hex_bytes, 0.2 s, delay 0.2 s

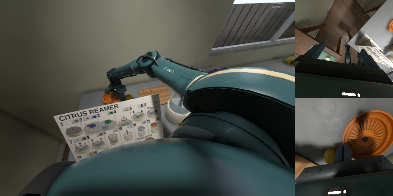R -207 554 500, -1 100 -2, -97 -1 26, 3. L -552 132 64, 0 100 0, 74 0 67, 110. Base. Head -42 48. Camera 1384, 0 74 67, 100 0 0

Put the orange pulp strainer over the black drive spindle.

808805679800800800FF3800800800800800800000800800800800800
